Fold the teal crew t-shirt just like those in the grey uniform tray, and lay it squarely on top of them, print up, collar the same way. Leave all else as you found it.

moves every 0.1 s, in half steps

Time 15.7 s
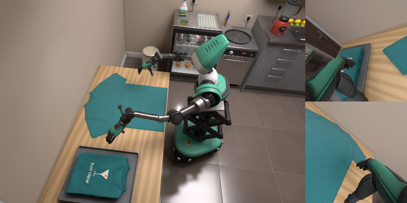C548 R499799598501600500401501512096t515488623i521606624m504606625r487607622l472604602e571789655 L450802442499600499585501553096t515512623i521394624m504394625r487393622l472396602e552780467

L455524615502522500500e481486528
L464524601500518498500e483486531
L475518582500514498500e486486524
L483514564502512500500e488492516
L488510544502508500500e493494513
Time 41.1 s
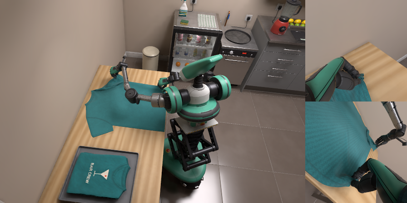C548 R536828585500594535400500499001t515536625i521551626m504552626r488547622l472549610e638801600 L428821620507595530598500479000t514462625i521448626m504448626r488453622l472451610e476787518

hold
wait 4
R500500502498500500500 L504504507498506501500
R499502504 L507512516493510503500
R501504506498498500500 L509518525491514502500
R502504509498498501500 L510520529491516504500
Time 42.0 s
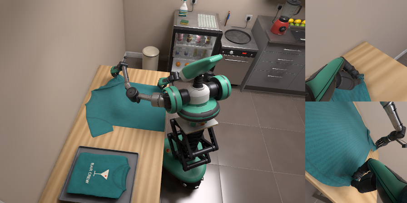C548 R536829586500594533400500498001t515536625i521551626m504552626r488547622l472549610e638801600 L430824624507597525596500471000t514462625i521448626m504448626r488453622l472451610e477787522

R500504508498498501500 L512522527491518504500
R501504506498498500500 L511522525491520504500
R501504504498498500500 L509518523491520504500
R499504504498498500500 L508516518491518504500
R499504504 L505514513491514504500
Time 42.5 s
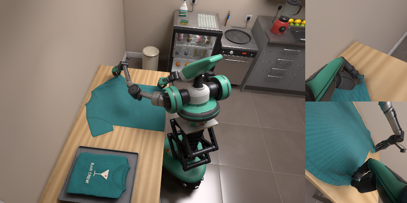C548 R536830588499595531400500496001t515536625i521551626m504552626r488547622l472549610e640801600 L432829629507599515589500455000t514462625i521448626m504448626r488453622l472451610e481787530

R500502502498498500500 L504510511493512503500
L503506507
hold
hold
hold
L500496498
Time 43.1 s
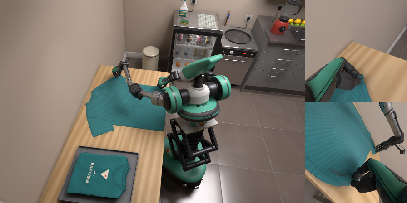C548 R536831588499595531400500495001t515536625i521551626m504552626r488547622l472549610e640801600 L433831630507599512587500451000t514462625i521448626m504448626r488453622l472451610e482787533

R500496498 L499488494502500500500
R501492496502500500500 L496478489502498500500
R499488494 L495470487504496499500
R499488494502502500500 L497466485504496499500
R502488492 L498464483504496499500
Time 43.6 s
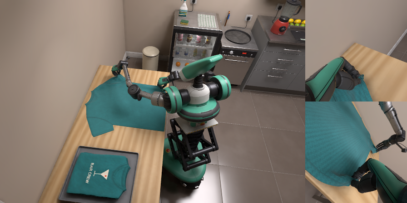C548 R536829587499595532400500496001t515536625i521551626m504552626r488547622l472549610e639801600 L432825628507599515588501453000t514462625i521448626m504448626r488453622l472451610e480786528

R502486492502500500500 L496462481504496499500
R500484492 L495460476505496497500
R500486490502500499500e491488504 L494460474507494497500e482486469
R501486488e491488504 L495458470506494499500
R499484485504500501500e489492502 L494456464506494499500
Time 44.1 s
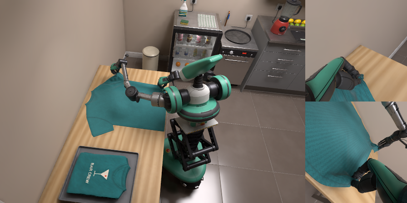C548 R536825585499594533400501496001t515536625i521551626m504552626r488547622l472549610e638799601 L430814621507598521591502458000t514462625i521448626m504448626r488453622l472451610e475783520

R500482484 L493458457507494497500
R500484484502502500500 L492458453507494497500
R498484481502502499500 L494458447507494497500
R499484477504500499500 L493460443507494497500
R500486475 L492462439507494497500
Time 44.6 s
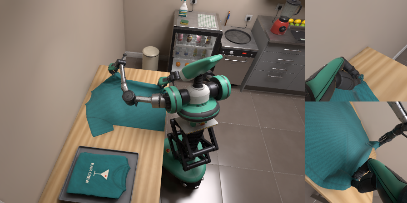C548 R536821580499593536400500496001t515536625i521551626m504552626r488547622l472549610e634797601 L429803609507596528593504463000t514462625i521448626m504448626r488453622l472451610e471780506

R500486475502500500500 L492466435507492497500
R498486475502502500500 L494468435507492497500
R498488473504502499500 L494472435507494496500
R498490473 L492478435507494496500
R496494472502500500500 L494484435509492498500
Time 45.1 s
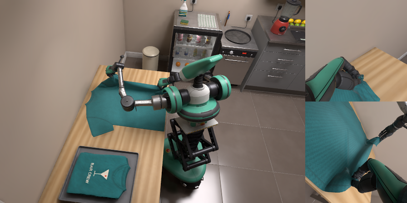C548 R535818573499592539400500497001t515536625i521551626m504552626r488547622l472549610e628796600 L426795591507593535595504470000t514462625i521448626m504448626r488453622l472451610e470774487

R498496473504500501500 L494490435509492498500
R498498473 L494496437507492497500
R498500473504500501500 L494506437507492497500
R498504475 L494514439509492498500
R499508477502500499500 L494520439509492496500e528460443
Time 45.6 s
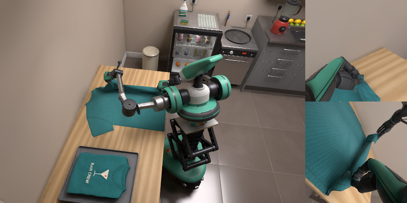C548 R534818566498591542400500497001t515536625i521551626m504552626r488547622l472549610e623796598 L425795575506590543597504478000t514462625i521448626m504448626r488453622l472451610e475762468

R499510477502500499500 L493524441507492496500e528466449
R499512479504502501500 L494530445509492498500
R501512480504502501500 L493534449509494498500
R500512482 L494536454507494497500
R500512484502500499500 L496538456507492497500
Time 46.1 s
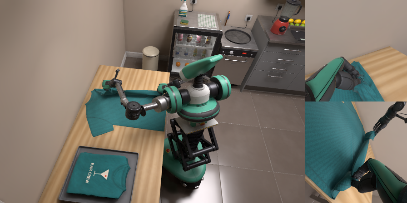C548 R534821561499590544400500498001t515536625i521551626m504552626r488547622l472549610e620797596 L423804560505586550599503485000t514462625i521448626m504448626r488453622l472451610e482754456

R499514485504500499500 L497538460507492497500
R499514485 L494536464507492497500
R501514488502500500500 L495536470507494497500
R500514490502500500500 L498536475506494499500
R500512492502500500500 L497534477506494499500
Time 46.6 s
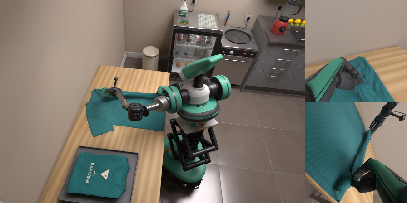C548 R534825557499589546400500498001t515536625i521551626m504552626r488547622l472549610e618799595 L421814552503583556600502491000t514462625i521448626m504448626r488453622l472451610e486751452

R500512492502500500500 L497530479506492499500
R500512492502502500500 L498528481506494499500
R499510494502502500500 L499526485504494499500
R499510494502500500500 L499524487504494499500
R501510494502500499500e494496501 L499524487504494499500
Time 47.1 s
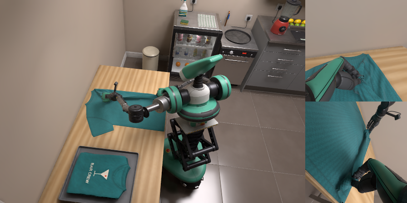C548 R534828555499588548400500499001t515536625i521551626m504552626r488547622l472549610e616800594 L421822547501580561600501497000t514462625i521448626m504448626r488453622l472451610e487753450

R501508496502500499500 L498522489504496499500
R501508496502500500500 L500518492504496499500
R499508496502500500500 L500518492504496499500
R501506496 L502516492504496499500
R500502498
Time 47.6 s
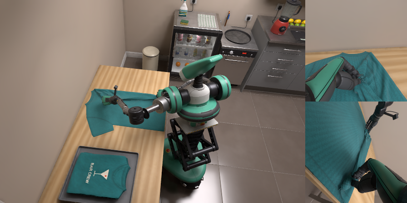C548 R534830554500587550400500499001t515536625i521551626m504552626r488547622l472549610e615800594 L421827545499577564600500501000t514462625i521448626m504447626r488453622l472451610e487756448

hold
L500500500
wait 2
Rt505537482i498479490m500489494r500501500l500501500 Lt506462480i498522489m501511494r500499500l500499500
Rt503521491i499492496m500499497r499508501l499505500 Lt504478490i500508497m500501497r499492500l498492501
Rt501496499i500512501m500511500r499520502l498519501 Lt502505498i500489500m500490498r499480502l498480501
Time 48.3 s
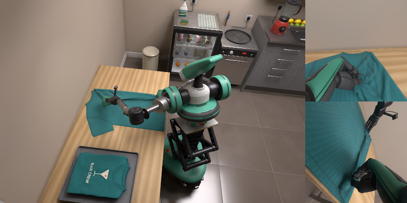C548 R534830554500587550400500499001t514536625i521552626m503553626r487549622l472550610e615800594 L421827545499577564600500501000t514462625i522447626m504446626r487451622l472449610e487757448

Rt500481500i500523500m501521500r499529501l500524501 Lt501521500i499478499m500477500r499474500l500475500
Rt501478500i500523499m500520499r500521500l501520500 Lt501524500i499477498m500479500r500481499l502480499
Rt500484500m500514499r501509498 Lt500518500r501490498
Rt500495500i500505500m500505500r501502498l501506499 Lt500506500i500495500m500497500r501495499l501496499
Ri500501500
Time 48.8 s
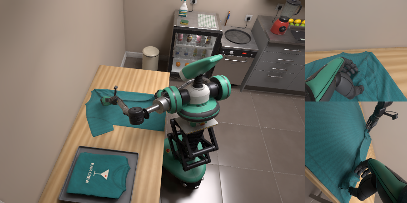C548 R534830554500587550400500499044t515517624i521576625m504576625r487575622l472576610e615800594 L420827545499577564600500501045t515483624i521423625m504423625r487425621l472423610e487757448

Rt500501500 Lt500499500
Rr500501500
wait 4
L500498498
R499498496498498500500 L499498494498500500500
R500498492496496501500 L499496487494500499500
R500496490494496501500 L498496483492500500500
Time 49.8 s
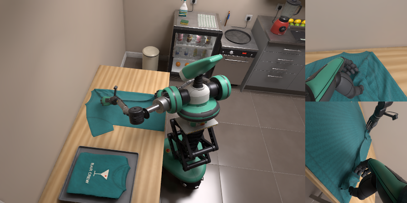C548 R534830553499588548400500497043t515518624i521576625m504576626r487576622l473578610e615800593 L420827543499578562600500501043t515482624i521424625m504424625r487424621l472422609e488755448

R500496490492496498500 L498494483492500500500
R499494487490494498500 L499492479490500500500
R499492487490492500500 L498488475488500499500
R499488487488492499500 L498484473488502499500
R499486487488494499500 L498480471487502501500
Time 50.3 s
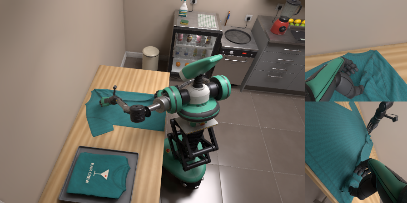C548 R533828550497592540400501491043t515518624i521576625m504576626r487576622l473578610e616801593 L420825537500584555600500501043t515482624i521424625m504424625r487424621l472422609e490749448

R499482487488494499500 L497476469487500501500
R501478488488492499500 L495472468486500499500
R500474490488492497500 L497468469486500499500
R500472492490492498500 L498464471488500499500e520474494
R500472492490492500500 L498464473488500499500
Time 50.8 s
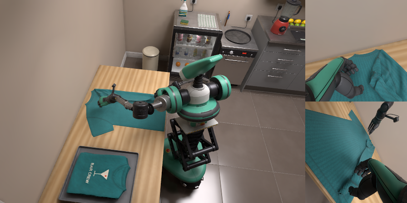C548 R533822547496595530401501484043t515518624i521576625m504576626r487576622l473578610e617801594 L419817528500590544600500501043t515482624i521424625m504424625r487424621l472422609e494741447

R499472494490494500500 L497466477490500500500
R499472496490494498500 L499470479490500500500
R501474496492494498500 L498472481490500500500
R500478498492496500500 L498474483492500500500
R500482498494496501500 L501480488494500499500
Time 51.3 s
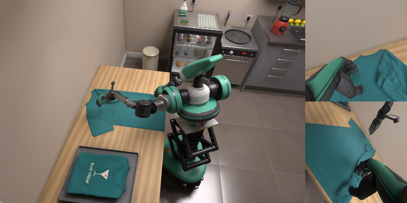C548 R533815545495598521402500479043t515518624i521576625m504576626r487576622l473578610e616800594 L418809522499594535600500501043t515482624i521424625m504424625r487424621l472422609e498736447

L501488494
hold
hold
R500500508500502500500 L502502519498502501500
R500502518500506500500 L505504540494502501500
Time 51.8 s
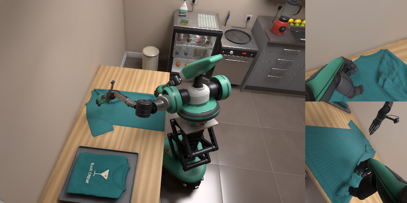C548 R533814545495598520402500478043t515518624i521576625m504576626r487576622l473578610e617800594 L418808523500594534600500501043t515482624i521424625m504424625r487424621l472422609e498735447

R498504526500506500500 L508506555492502500500
R500506529500506500500 L508508563492502500500
R501508531500508500500 L510510570489502502500
R500510535500508498500 L511514576489502502500
R500512537500508498500 L512518581489504502500
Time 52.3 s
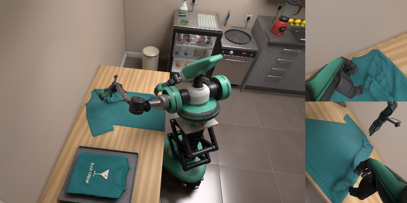C548 R533816553497598520401500485043t515518624i521576625m504576626r487576622l473578610e621801595 L421811540500597525600500499043t515482624i521424625m504424625r487424621l472422609e487740457

R499516539500510500500 L513524585487504501500
R497520538500510502500 L514528583487504501500
R498522536500510500500 L511532578487504501500
R500526529500510500500 L509534566487504501500
R497528522500510500500 L509536551488502499500
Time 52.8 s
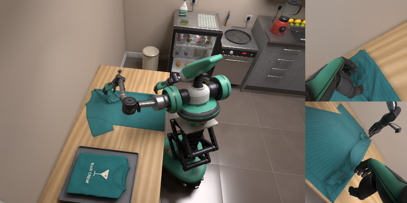C548 R532822563499598520400500494043t515518624i521576625m504576626r487576622l473578610e626803596 L424819561500599513600500495043t515482624i521424625m504424625r487424621l472422609e474761471

R499528514502510500500 L506534536490502500500
R500526508502508500500e506504499 L505534524489504502500
R500522502500506500500 L503530513489504502500
R500522500500506500500 L501526506492502500500
R499520498500506500500 L500524502494502501500
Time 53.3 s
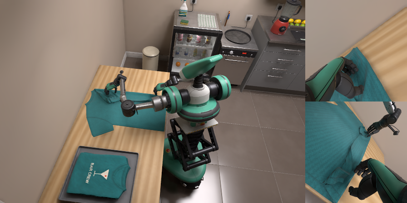C548 R532829565500598521400500501043t515518624i521576625m504576626r487576622l473578610e627805596 L425828567501600503600500493043t515482624i521424625m504424625r487424621l472422609e471778480

R499516498500506500500 L500520500494502501500
R499510494500502500500 L499512494
R502504492500498500500 L499504485
R500500490500496500500 L499500479
R501500488498496500500 L499500477
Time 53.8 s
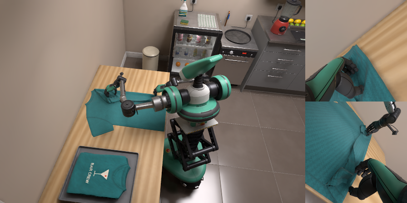C548 R532832564501598521400500502043t515518624i521576625m504576626r487576622l473578610e627806595 L425831564500600500600500492043t515482624i521424625m504424625r487424621l472422609e471776479

R501500488498496501500 L497502477
R501500488498494501500 L496500474
R501502486500494500500 L497500470
R502500484500494500500 L497500469
R502500482498494500500 L495500466
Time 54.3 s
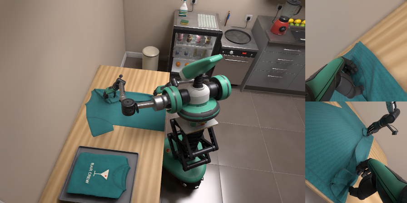C548 R532832560499598520400500498043t515518624i521576625m504576626r487576622l473578610e627807594 L423831557500600500600500492043t515482624i521424625m504424625r487424621l472422609e473766474

R502502482498494500500 L495500466
R502502482498494500500 L495500466
R500500482498492500500 L496500464
R500500482498492500500 L494500462
R502500482498494500500 L494500462
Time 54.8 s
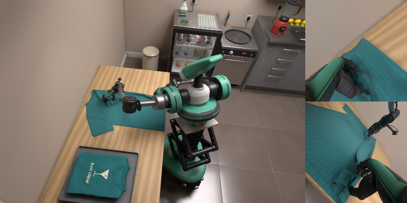C548 R532832555499598518400500491043t515518624i521576625m504576626r487576622l473578610e626808593 L422832547500600500600500492043t515482624i521424625m504424625r487424621l472422609e476754469

R503500480498494500500 L494500462
R501502480498492500500 L494500462
R501502480498492500500 L496500464
R502500482498494500500 L496500464
R502500482498494500500i500499500 L496500464
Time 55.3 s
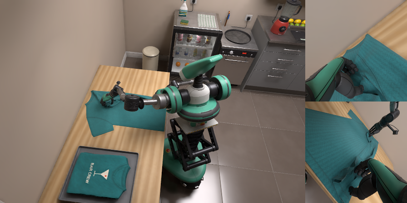C548 R532833550498599516401501485043t515518624i521576625m504576626r487576622l473578610e625808593 L421832537500600500600500492043t515482624i521424625m504424625r487424621l472422609e479746466

R502500482500494500500 L495498466
R500500484500494500500 L495500468
R499500485498494500500 L495500468
R501500486498494500500i501500500 L497500470
R501500486498494501500 L498498473
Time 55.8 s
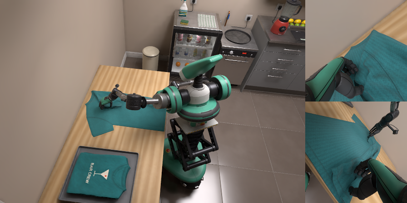C548 R532833546497599515402501479043t515518624i521575625m504576626r487576622l473578610e624809592 L419832529500600500600500492043t515482624i521424625m504424625r487424621l472422609e483740463

R501500486498494501500 L498498475
R501500488 L497500479
R501500488500496500500 L496500481
R500498490498496500500 L498498481
R502492492498496500500 L498492481
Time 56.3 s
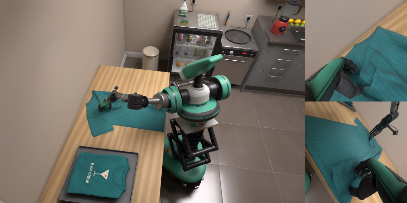C548 R532833542496599513403500475043t515518624i521576625m504576626r487576622l473578610e623809591 L419832523500600500600500492043t515482624i521424625m504424625r487424621l472422609e485738462

R501482496496494499500 L498482481
R499468496495492497500i499500500 L499470479
R499458496495492497500e486480507 L498460475
R499450494494492499500e484476509 L496452472
R499446494492492498500 L498448473
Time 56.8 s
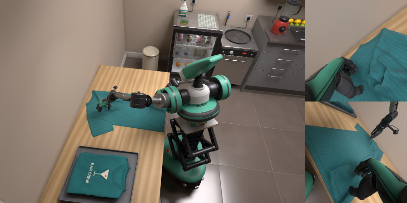C548 R532824541497600509405500469043t515518624i521576625m504576626r487576622l473578610e620805593 L418824516500600500600500492043t515482624i521424625m504424625r487424621l472422609e491731459

R499450496494494499500 L497452477
R499460498496496499500 L498462483
R500476498 L498478489
R500492500498498500500
hold
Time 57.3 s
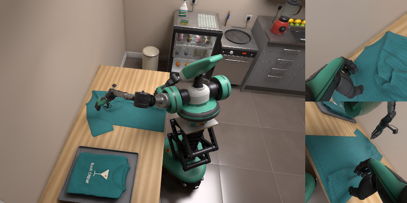C548 R532815540498600505406500465043t515518624i521576625m504576626r487576622l473578610e617802593 L417815512500600500600500492043t515482624i521424625m504424625r487424621l472422609e496728457

R500500500
hold
R500500500t500495500i500505500m500505500r500505500l500505500 L501500506t500505500i500495500m500495500r500495500l500495500
R498502500500502500500t500489500i500511500m500510500r500511500l500511499 L501500521t500510500i500489500m500489500r500489500l500489500
R494502501500506500500t500484500i500515500m500515500r500515500l500512499 L500500535t500515500i500485500m500484500r500485500l501488499
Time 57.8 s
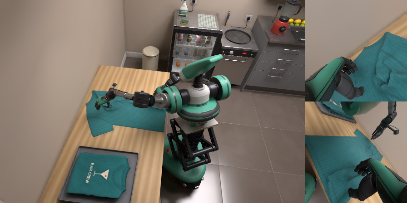C548 R532816540498600505406500466057t515511624i521583625m504583626r487584622l472586609e617803593 L417816516500600500600500492057t515489624i521416626m504417626r487416621l472413609e495728458

R494502501500506500500t500482500i500517500m500517500r500516500l500512497 L500500543t500517500i500483500m500483500r500485500l501488497
R494504501498506500500t500484500i500516500m500516500r500513500l500511496 L501500549t500517500i500484500m500484500r500484500l500489496
R492506500498506500500t500489500r500510500l500508496 L502500554500502500500l499491496
R490506500498506500500r500506500l500507497 L501504558l499494497
R489506502498508500500l499505498 L500506562500502500500
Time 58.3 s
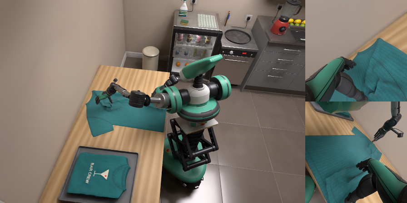C548 R530817540499600503404500471095t515492624i521602625m504602626r487602622l473599605e616803592 L417816530500600500600500491095t515509624i521398625m504398626r487398622l472402606e488732462

R487510501500508500500l499504498 L500508562
R487512501500508500500r500501500 L502510562
R488514499498508500500 L502514562500502502500
R487518501498508500500e498496500 L501516558
R487520501498508500500e499490506 L500520551502502500500
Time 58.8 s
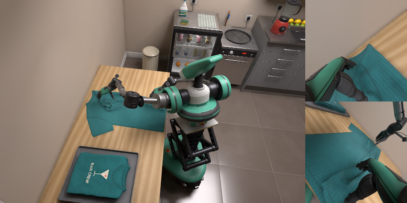C548 R526821540500600502402500479095t515492624i521602625m504602626r487603622l472602604e615803591 L418820546500600499600500490095t515509624i521398625m504398626r487397622l473402605e479743470

R487520501498508500500e499490506 L502522546
R492524500498508500500e500496502 L502524535500502500500
R494524499500508502500 L500524525
R496524501500508502500 L500524516500502500500
R498522500498508500500 L501524513
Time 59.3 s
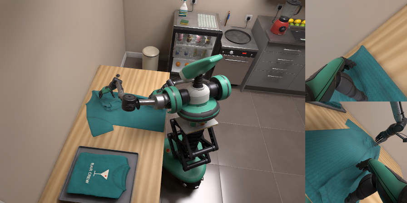C548 R524828540500600501401500486095t515492624i521602625m504602626r487603622l472602604e615803591 L418827554500600499599500489095t515509624i521398625m504398626r487397622l473402605e474755474

R500520500498506500500 L502522509502502500500
R500520500500506500500 L501522504
R502518500500506500500 L502520500500502500500
R502516500 L502516500
R502512500500504500500 L502512500
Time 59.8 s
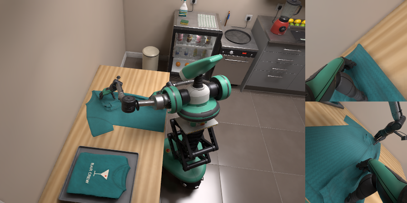C548 R524833541500600500400500491095t515492624i521602625m504602626r487603622l472602604e616806590 L418832555500600500599500487095t515509624i521398625m504398626r487397622l473402605e473759474

hold
hold
hold
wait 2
R501500504 L501498506
R502500511 L502498511
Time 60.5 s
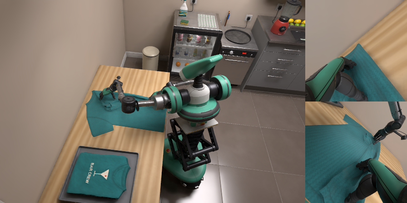C548 R524833541500600500400500492095t515492624i521602625m504602626r487603622l472602604e616806590 L418832556500600500599500487095t515509624i521398625m504398626r487397622l473402605e473761475

R502500517 L503500515
R502498519 L504500517
R503500521 L503500521
R503500523 L501500521e500572508
R503500523 L502500519e504570509
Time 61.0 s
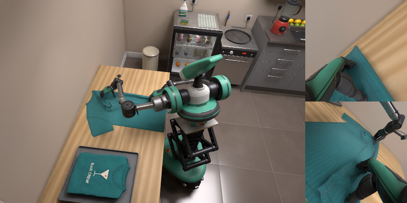C548 R525833547500600500400500492095t515492624i521602625m504602626r487603622l472602604e619806592 L419833560501600500599499487095t515509624i521398625m504398626r487397622l473402605e472775476

R502500525 L503500521
R503500523 L503500521
R504500519 L502500519
R502500517 L503500515
R503500513 L501500513
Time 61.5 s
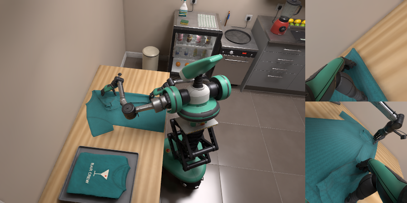C548 R525834552500600500400500492095t515492624i521602625m504602626r487603622l472602604e623805593 L420833565500600500599500487095t515509624i521398625m504398626r487397622l473402605e473787481

R503500507 L501500506
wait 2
R500500500
hold
R500498502 L501500502
R501498506 L502500509
R502500511 L503500513
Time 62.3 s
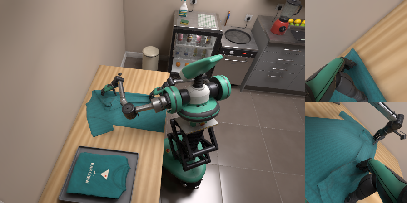C548 R526833553500600500400500492095t515492624i521602625m504602626r487603622l472602604e623805594 L420833567500600500599500488095t515509624i521398625m504398626r487397622l473402605e473789482

R503500513 L502502517
R503500515 L501500521
R502500517 L503500523
R502498517 L505500524
R503498515 L503500521
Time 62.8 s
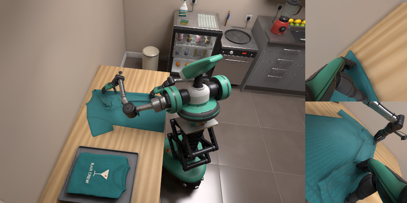C548 R526834557500600500400500492095t515492624i521602625m504602626r487603622l472602604e625805595 L421833572500600500599499488095t515509624i521398625m504398626r487397622l473402605e474793488

R503500515 L502500519
R501500513 L502500517
R502500509 L503500513
R501500504m500501499
hold
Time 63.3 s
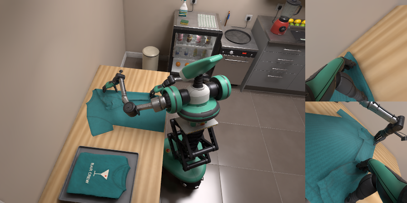C548 R527833560500600500400500492095t515492624i521602625m504602625r487603622l472602604e627805595 L421833576500600499599500488096t515509624i521398625m504398626r487397622l473402605e474796492

hold
hold
R502484500500502500500 L501498504m500499499
R503468505500506500500 L500498508
R510462517500508500500 L502500511
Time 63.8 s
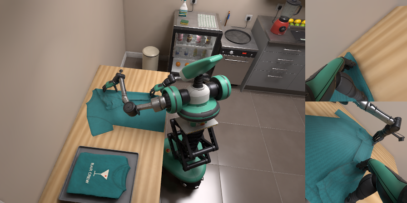C548 R527829561500600500400500495096t515492624i521602625m504603625r487603622l472602604e626804596 L421833577500600500599500488096t515509624i521398626m504397625r487397622l473402605e474796493

R523462532500510500500 L503500513
R541464555498510500500e546480523 L502500517m500500501
R555464574500510500500 L502500517
R553464574500512500500 L503498513
R545466562500512498500 L502494509501502502500m500501500
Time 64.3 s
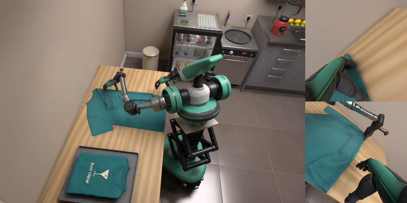C548 R539820577499600500400499505096t515492624i521602625m504603625r487603622l472602604e639799601 L422833581500600500599500487096t515509624i521398626m504397626r487397622l473402605e475797497

R542468557500512498500 L503472505501504502500
R542468559500514500500 L506446501500506500500
R545470562500514500500 L508444500500508500500
R549472565500514498500 L510460500500510500500
R550474567500516498500 L512470501500512500500
